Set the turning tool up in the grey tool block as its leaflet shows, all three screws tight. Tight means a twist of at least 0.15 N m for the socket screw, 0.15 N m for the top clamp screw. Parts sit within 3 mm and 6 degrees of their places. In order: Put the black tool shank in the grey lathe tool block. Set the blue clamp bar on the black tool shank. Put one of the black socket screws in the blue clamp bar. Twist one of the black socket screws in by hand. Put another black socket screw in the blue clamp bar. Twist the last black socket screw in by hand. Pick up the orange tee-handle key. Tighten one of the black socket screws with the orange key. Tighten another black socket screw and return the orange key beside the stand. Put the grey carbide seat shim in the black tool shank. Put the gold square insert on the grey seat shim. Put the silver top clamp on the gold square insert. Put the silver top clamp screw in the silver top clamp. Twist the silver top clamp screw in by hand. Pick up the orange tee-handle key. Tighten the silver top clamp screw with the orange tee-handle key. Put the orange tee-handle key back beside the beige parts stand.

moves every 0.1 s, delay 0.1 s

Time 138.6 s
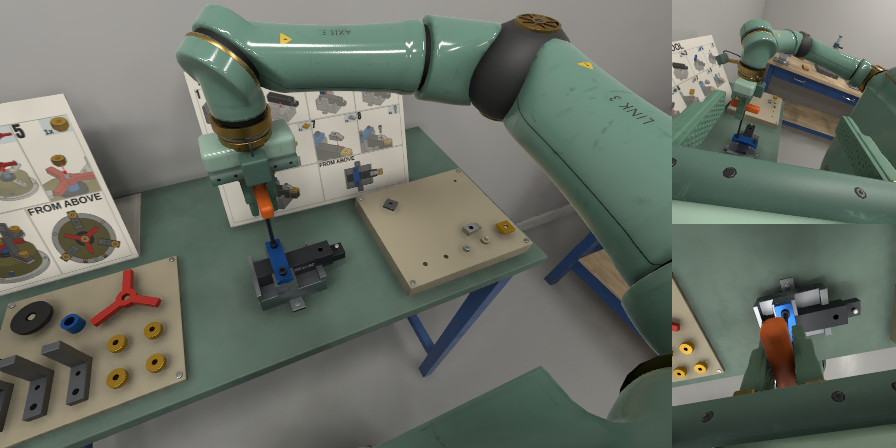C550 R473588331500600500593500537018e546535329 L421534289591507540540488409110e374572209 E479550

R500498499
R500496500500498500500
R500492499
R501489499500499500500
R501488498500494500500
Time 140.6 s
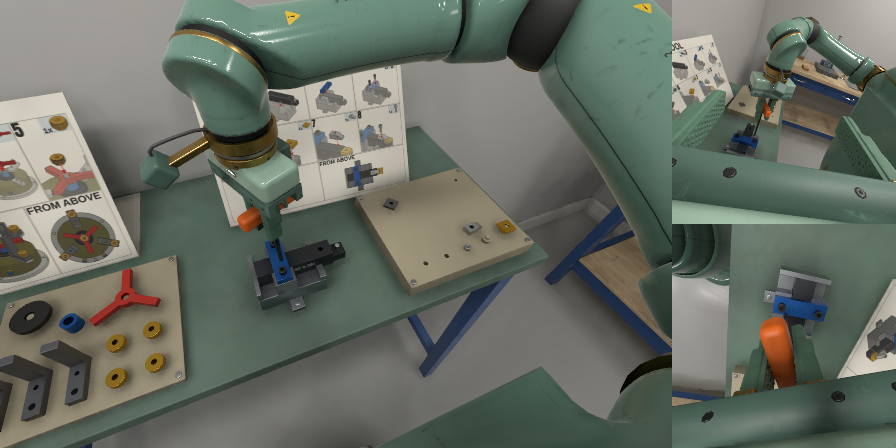C550 R478583315501600500423501563018e549522328 L421533289591507540540488409110e374572209 E479550

R501503496500488500500
hold
hold
hold
R500501499
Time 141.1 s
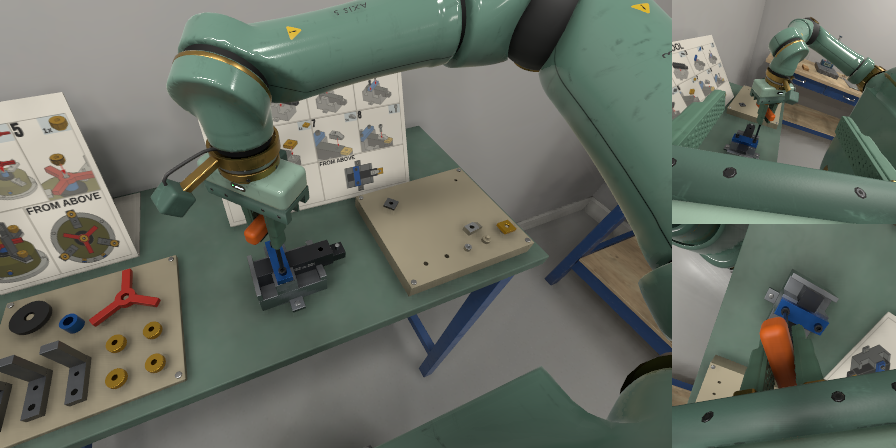C550 R478585314501600500411500546018e549522328 L421533289591507540540488409110e374572209 E479550

R500502499
R500503499
R501503500
R501503500
R500503500
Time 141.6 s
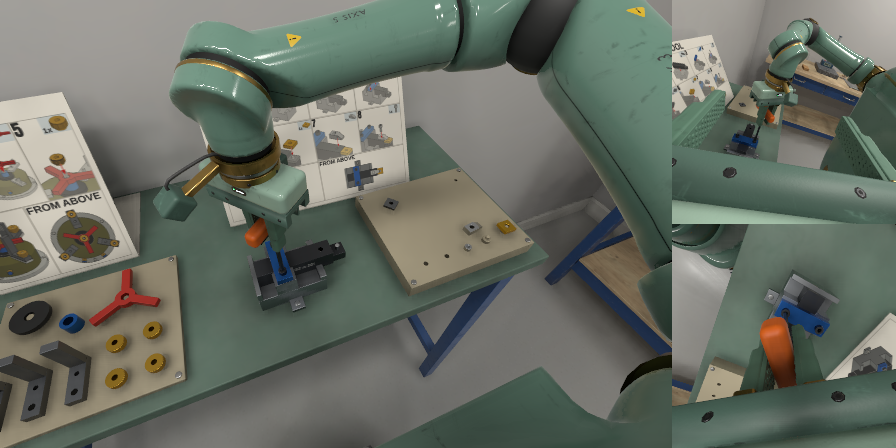C550 R478586314500600500411500546018e549522328 L421533289591507540540488409110e374572209 E479550

R500503499
R501503499
R500499500
hold
hold
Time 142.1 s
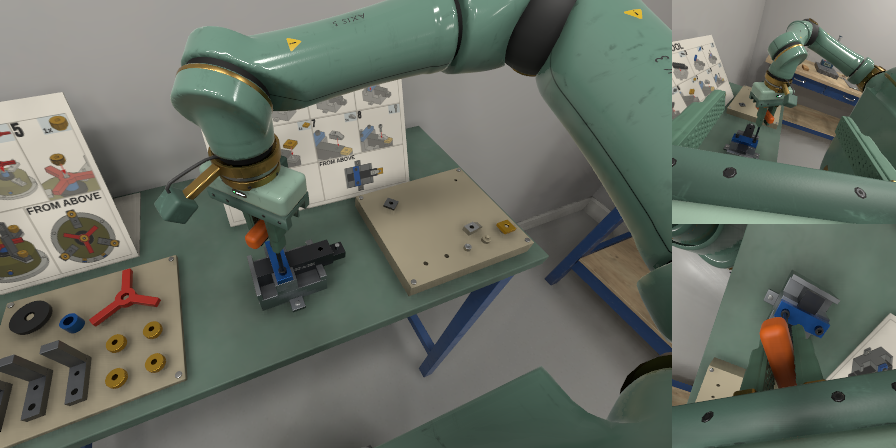C550 R478587314500600500411500546018e549523328 L421533289591507540540488409110e374572209 E479550

R501500499
hold
hold
R500500500500503500500
R500500500500511500500
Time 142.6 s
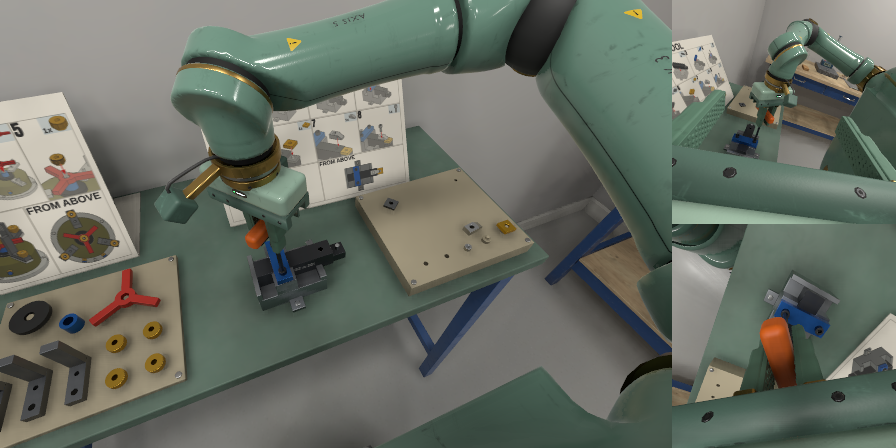C550 R478587314500600500412500547018e549523328 L421533289591507540540488409110e374572209 E479550

R500500500500517500500
R500501501500519500500
R500501501500519499500
R500500501500519499500
R500500500500520500500
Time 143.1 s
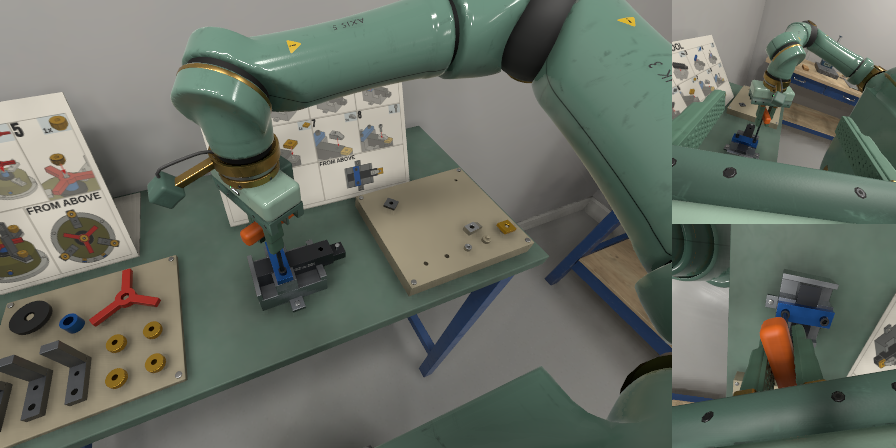C550 R477587314500600500431501572018e549525329 L421533289591507540540488409110e374572209 E479550

R500500500501520500500
R500500501500520500500
R500501501500520500500
R500501501500518500500
R500501501500513499500
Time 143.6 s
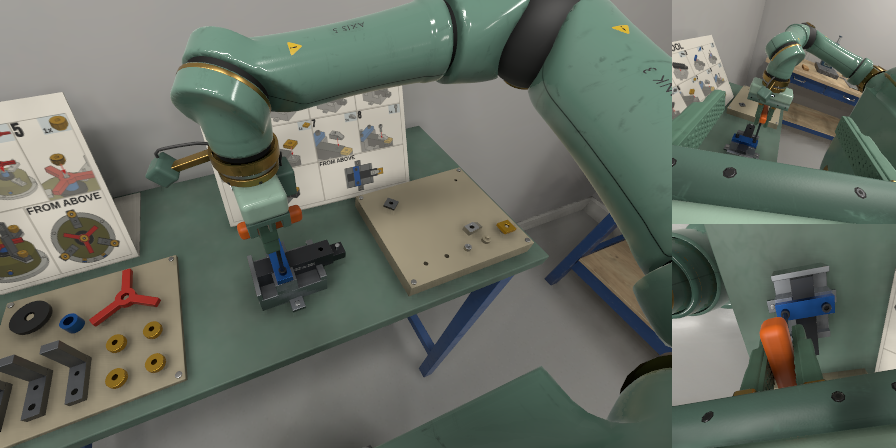C550 R477587315500600500461500592018e549526329 L421533289591507540540488409110e374572209 E479550

R500501500500509499500
R500501500500508500500
R501501500500508500500
R500501500500508500500
R500501500500507500500
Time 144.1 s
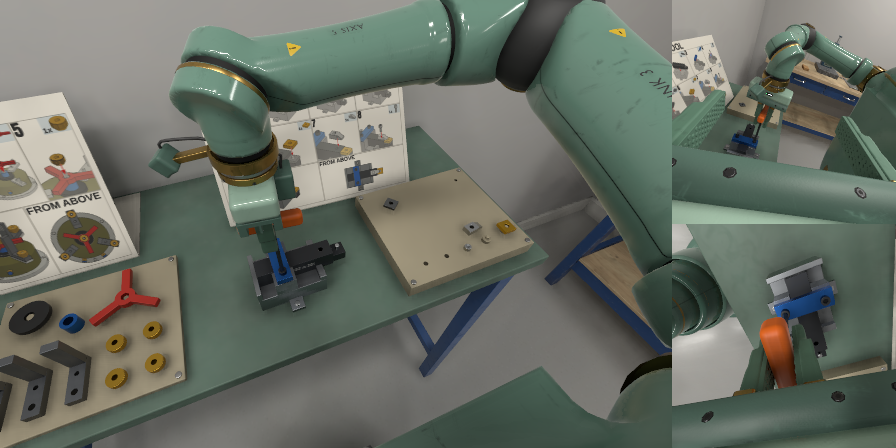C550 R477587315500600500476500597018e548527329 L421533289591507540540488409110e374572209 E479550

R500501500500507500500
R500501500500508500500
R500502501500508500500
R500501501499507500500
R501501500500507500500
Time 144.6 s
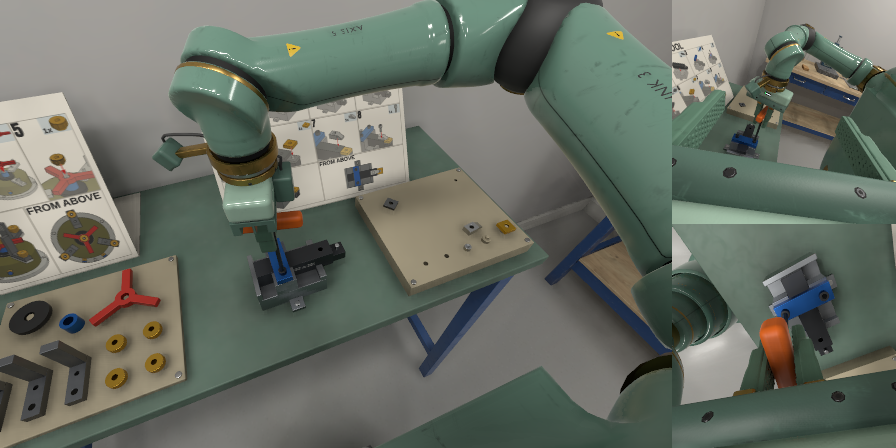C550 R477587315500600500488500599018e548528329 L421533289591507540540488409110e374572209 E479550

R501501500500508500500
R500501500500508500500
R500501500500508500500
R500501501500508500500
R500501501499508500500
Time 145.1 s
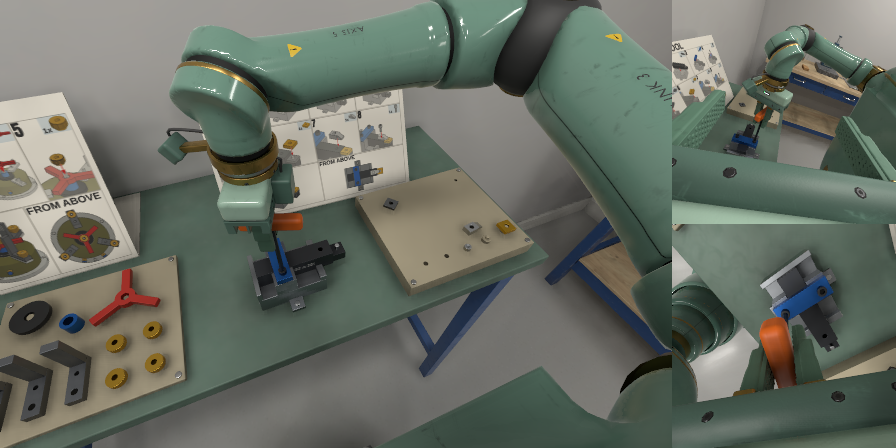C550 R477587316500600500500500600018e548528329 L421533289591507540540488409110e374572209 E479550

R500501501500508500500
R501501500500507500500
R500499500500500500500
hold
hold
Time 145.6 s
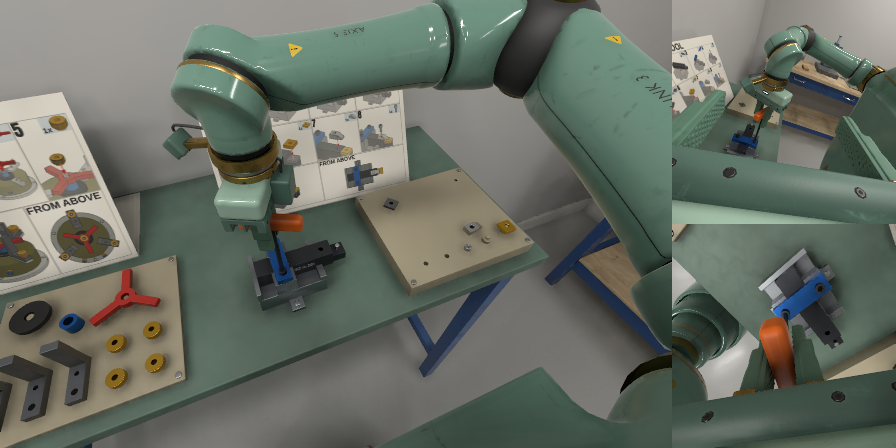C550 R477587316500600500506500600018e549529329 L421533289591507540540488409110e374572209 E479550

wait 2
R500499500500499500500
R500499499500496500500
R500499499500492500500
R500498499
R501496499
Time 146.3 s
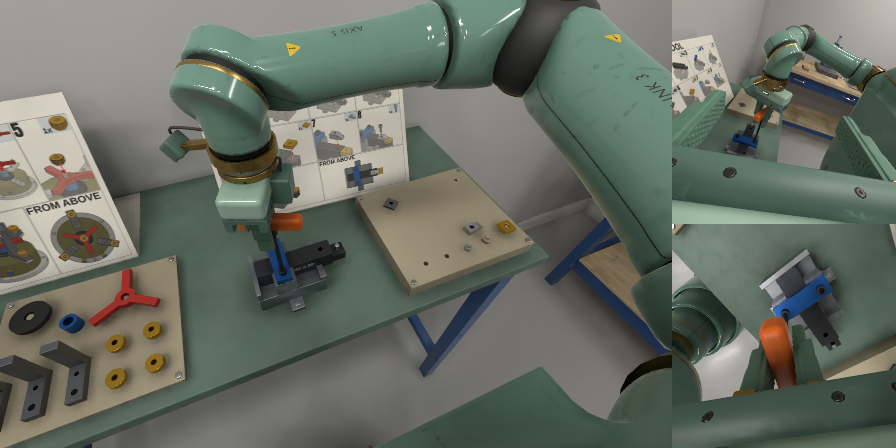C550 R477587316501600499500501600018e548528329 L421533289591507540540488409110e374572209 E479550

R501493499
R501489500
R506486504500502500500
R513485510500505500500
R525488519500509500500
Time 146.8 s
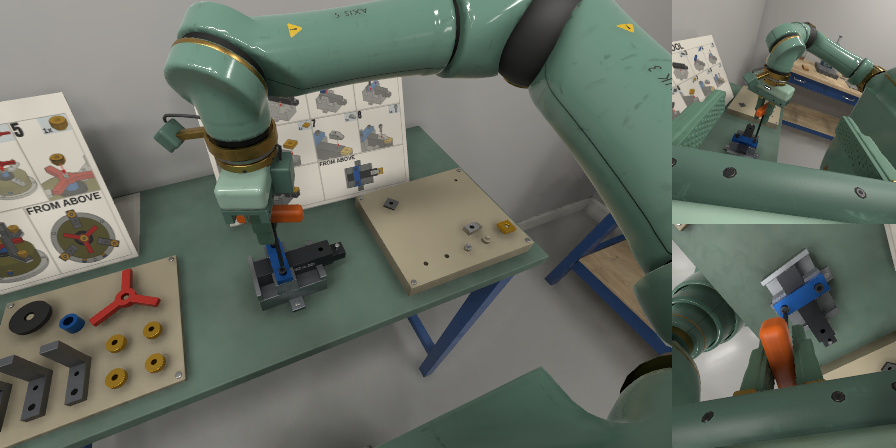C550 R478583316500600499500501600018e550526329 L421533289591507540540488409110e374572209 E479550

R535493526500513500500
R540497530500515500500
R541498531500515499500
R541499531500516499500
R541499531500516500500
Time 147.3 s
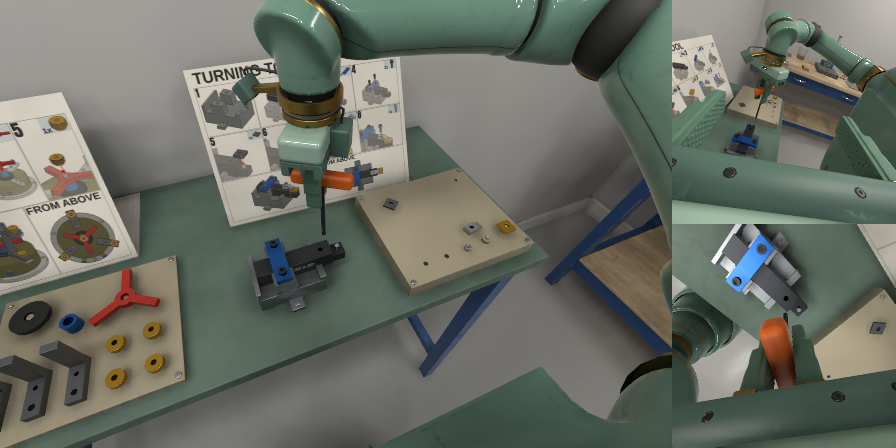C550 R496579330500600499523501597018e569524328 L421533289591507540540488409110e374572209 E479550

R542499531500516500500
R542499531500515499500
R541500532501515499500
R541500532501516499500
R541499531500516500500
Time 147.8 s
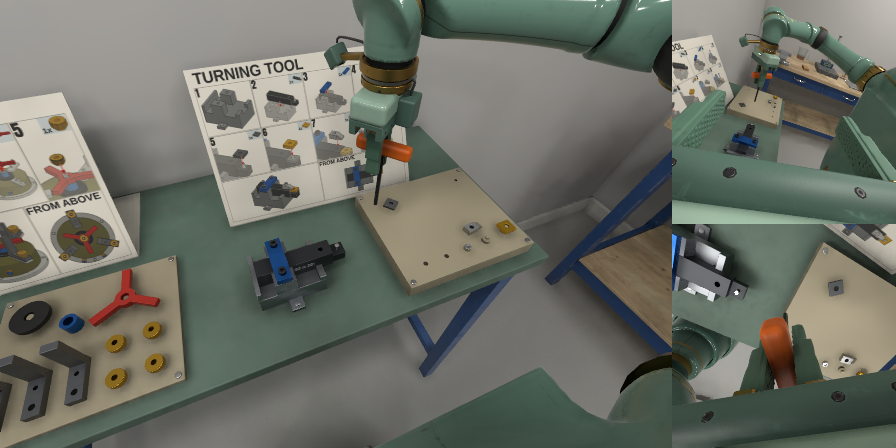C550 R518579348499600499550501586018e587525323 L421533289591507540540488409110e374572209 E479550

R541499531500516500500
R541500531501516499500
R541500532501515499500
R540500531500515500500
R540501531500516500500
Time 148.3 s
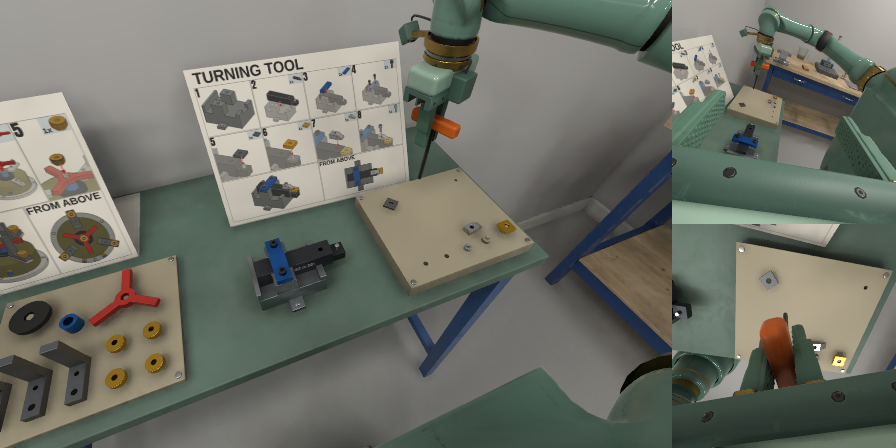C550 R541579365499600499574501567018e597527319 L421533289591507540540488409110e374572209 E479550

R540506531501517499500
R539511530501516499500
R534520527501513500500
R528526523501510500500
R520526517500507499500
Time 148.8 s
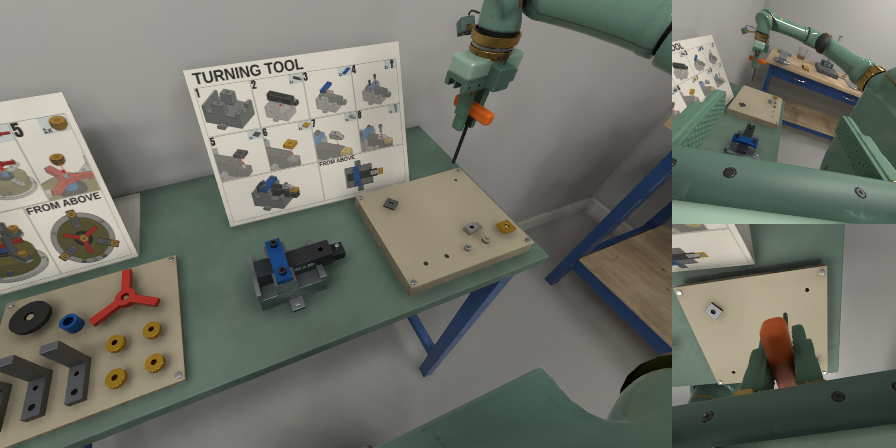C550 R562585382499600499590502544018e598530318 L421533289591507540540488409110e374572209 E479550

R512520510501504499500
R505511504501502500500
hold
hold
hold
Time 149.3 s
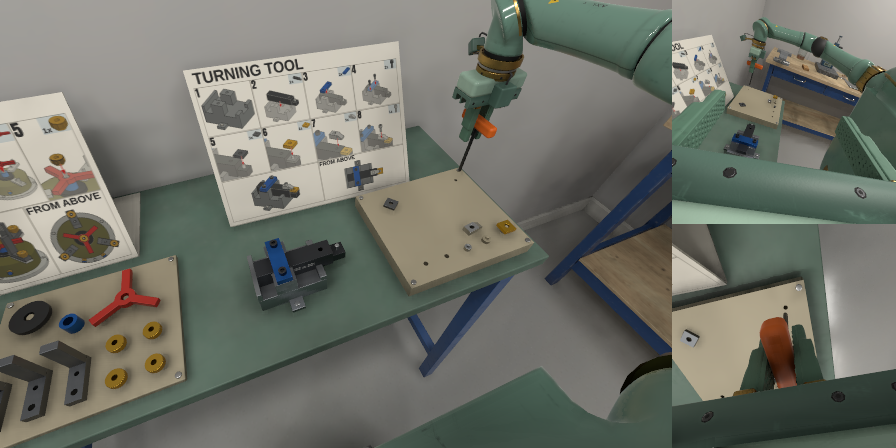C550 R568594387499600500593501536018e596534320 L421533289591507540540488409110e374572209 E479550

hold
hold
R500506500
R500512500501500499500
R500515500
R500512499
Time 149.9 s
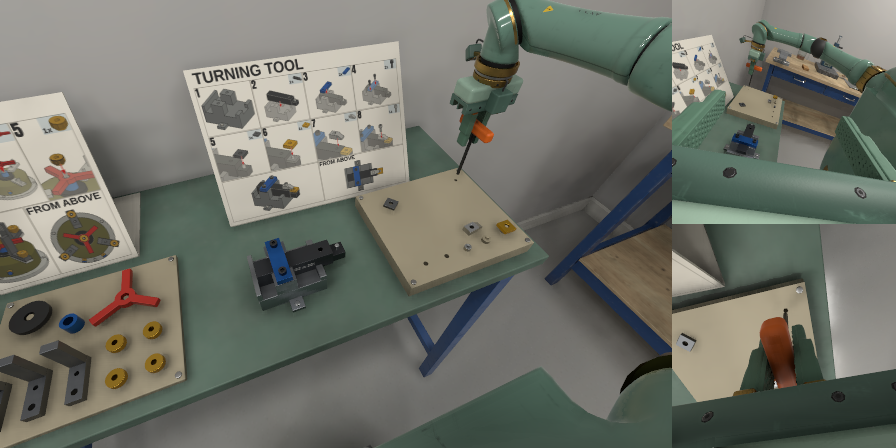C550 R568597387500600500593500536018e596535320 L421533289591507540540488409110e374572209 E479550

R500507499
hold
hold
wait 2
R500501500
R500502500
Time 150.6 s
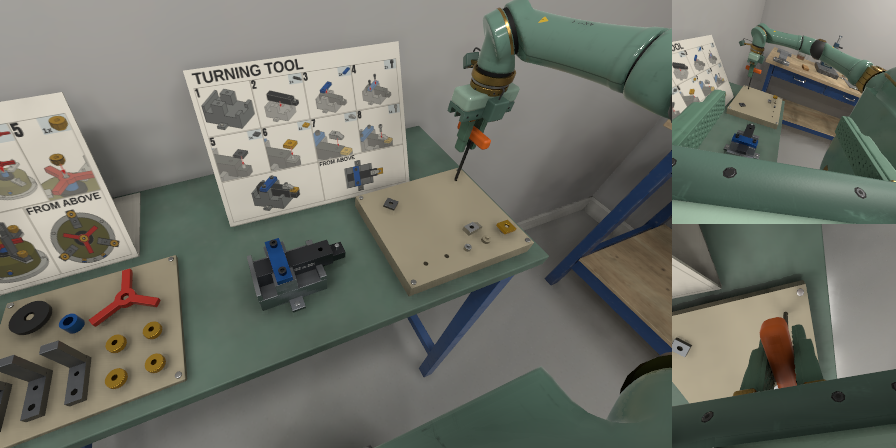C550 R568600387500600500593500536018e596537320 L421533289591507540540488409110e374572209 E479550

R500502500
R500502500
R500503499
R500499500
hold
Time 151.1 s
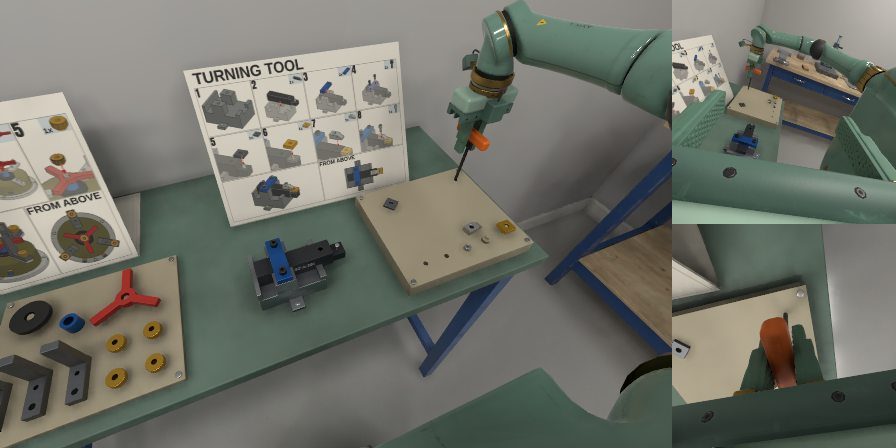C550 R568601387500600501593500536018e596537320 L421533289591507540540488409110e374572209 E479550

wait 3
R500500499
R501500499500501500500
R501500500500506500500
R501501500500512500500
R501501500500516500500
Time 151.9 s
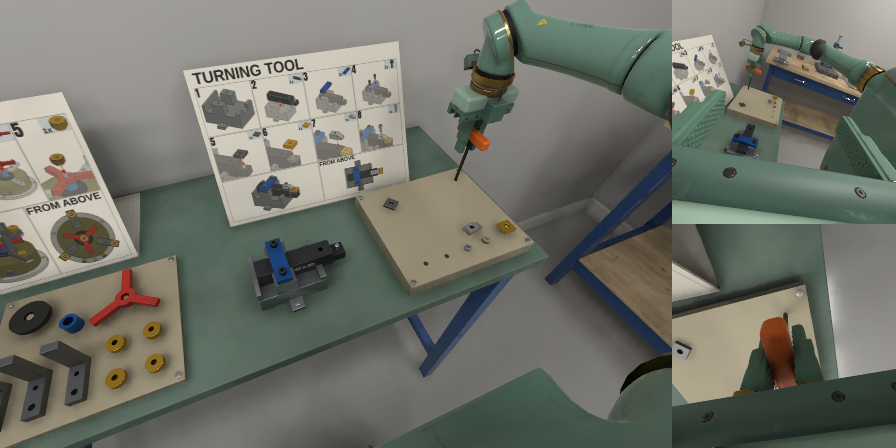C550 R568601387500600500594500533018e596538320 L421533289591507540540488409110e374572209 E479550

R501501500500514500500
R500501499500502500500
R499501498500490500500
R500501498500485500500
R501501498500484500500
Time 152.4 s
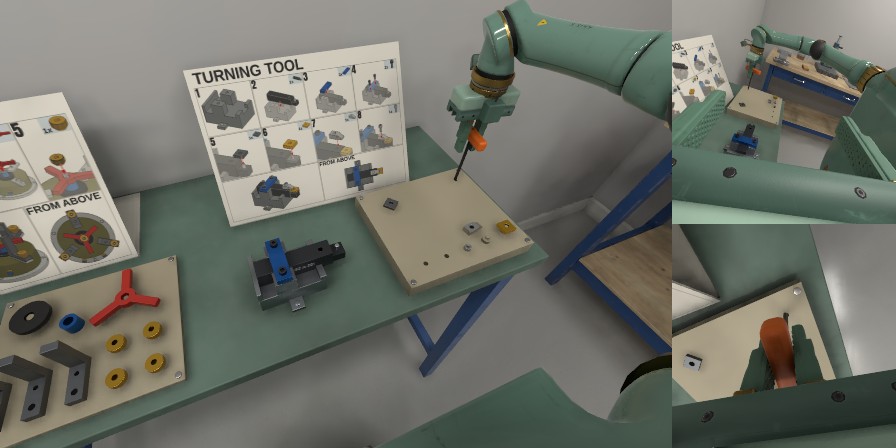C550 R568601387500600501597500523018e596538320 L421533289591507540540488409110e374572209 E479550

R501501499500484500500
R501501500499483500500
R500501500499483499500
R499501501500486499500
R499500501501498500500
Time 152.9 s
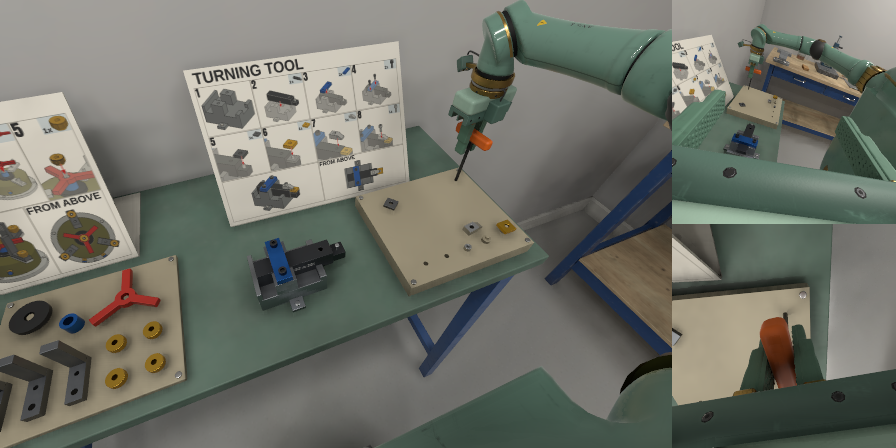C550 R568601387500600500586500551018e596537320 L421533289591507540540488409110e374572209 E479550

R500500501501509500500
R500500501501515500500
R499500500501516500500
R500501499501516501500
R501501499500514501500
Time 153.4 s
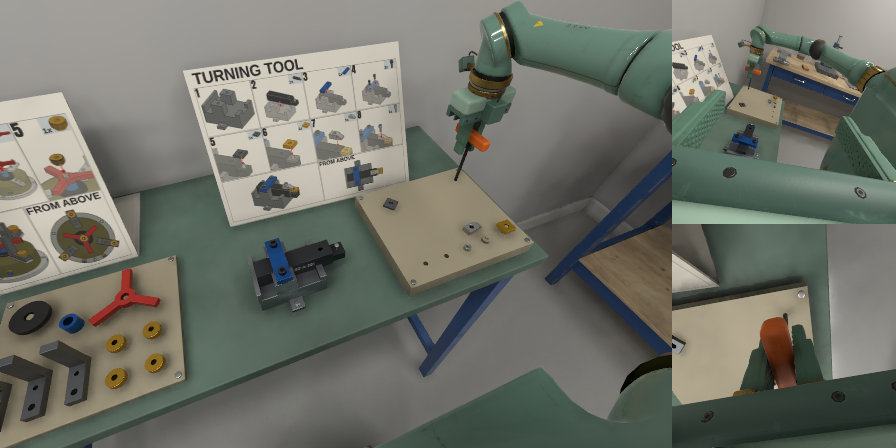C550 R568602387501600500592499539018e596538320 L421533289591507540540488409110e374572209 E479550

R501501499500502501500
R501501499500491500500
R500500499500492500500
R500500500
hold
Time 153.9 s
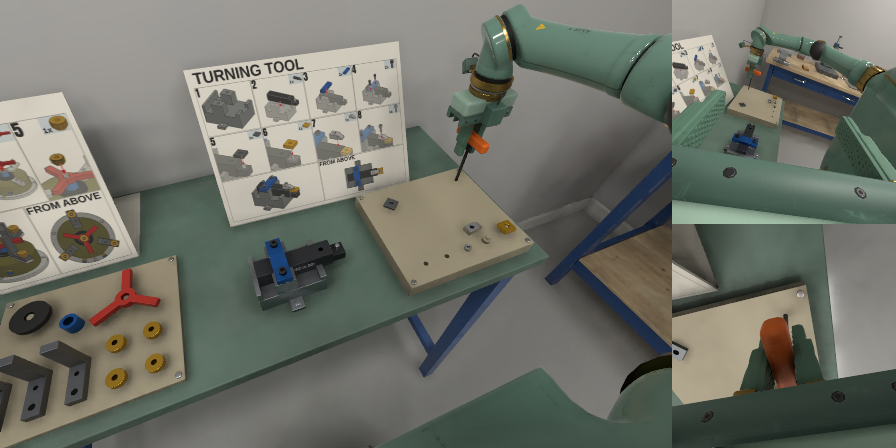C550 R568602387500600501593500536018e596538320 L421533289591507540540488409110e374572209 E479550

hold
R500499500
hold
R500500500
R500505500
R500510500
R500512500
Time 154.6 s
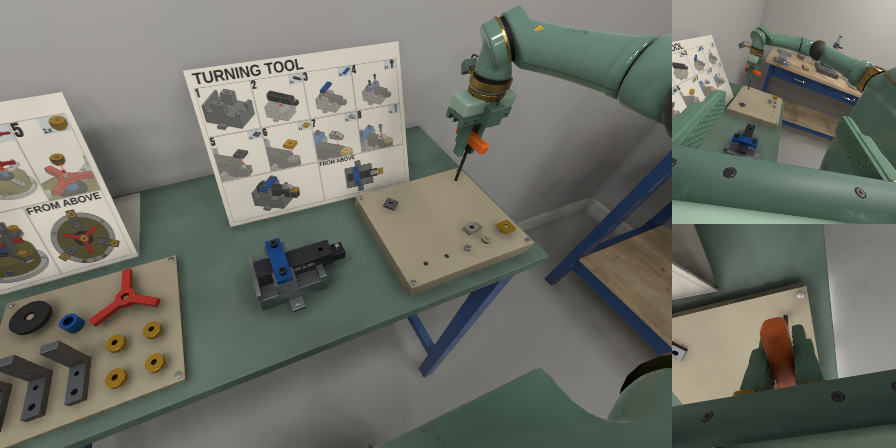C550 R568603387500600500593500536018e596539320 L421533289591507540540488409110e374572209 E479550

R500512500
R500507499
hold
hold
hold
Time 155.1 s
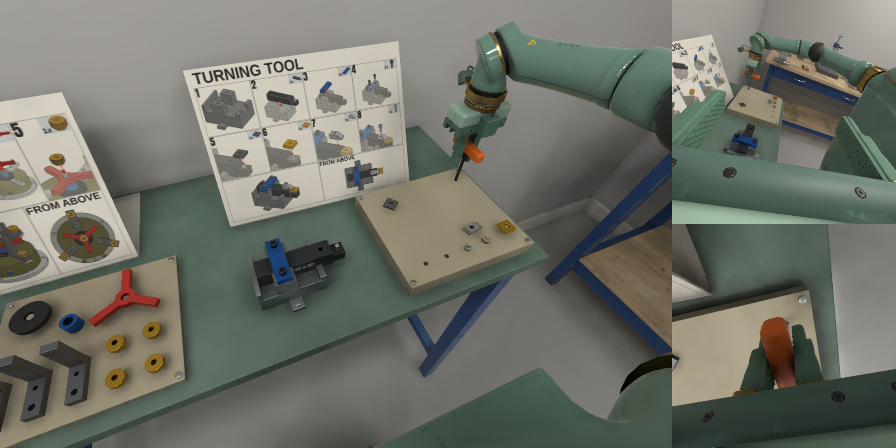C550 R568608387500600501593500536018e596541320 L421533289591507540540488409110e374572209 E479550

R501499500500500500510
R501499500500500500509
hold
hold
R500495499
R500487499
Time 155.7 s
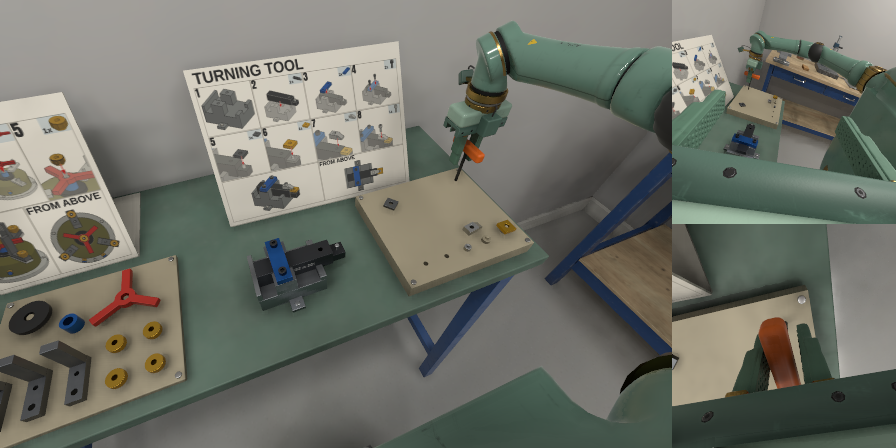C550 R568608387500600501593500536027e596541320 L421533289591507540540488409110e374572209 E479550

R500482500
R500480500
R500480499
R500480499
R498481499500499501500
